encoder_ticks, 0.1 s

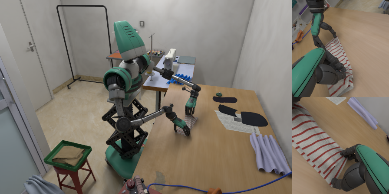R joints 29 39 -45 111 18 -71 46, 494 -134 816, 2 1 -100, 100 8 2, 72, tips 15 16 124, 21 102 125, 4 104 126, -13 102 122, -27 98 106. L joints 61 30 -61 72 95 -76 -71, 513 72 851, -1 -2 -100, 19 98 -2, 0, tips 15 -40 125, 21 -52 126, 2 -51 126, -12 -47 122, -28 -49 109. Torso joints 274. Base. Camera 616 -1192 1731, -30 81 -51, 94 34 -1
2379,2489,1541,3308,2253,1245,2570,72,15,16,124,21,102,125,4,104,126,-13,102,122,-27,98,106,2747,2385,1354,2870,3132,1184,1244,0,15,-40,125,21,-52,126,2,-51,126,-12,-47,122,-28,-49,109,274,0,0,2048

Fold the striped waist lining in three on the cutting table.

2377,2489,1541,3307,2251,1248,2571,73,15,15,125,21,104,125,4,103,125,-12,102,122,-27,99,105,2760,2376,1358,2854,3135,1172,1243,0,18,-72,110,19,-34,118,5,-40,120,-12,-47,122,-28,-49,109,274,0,0,2048
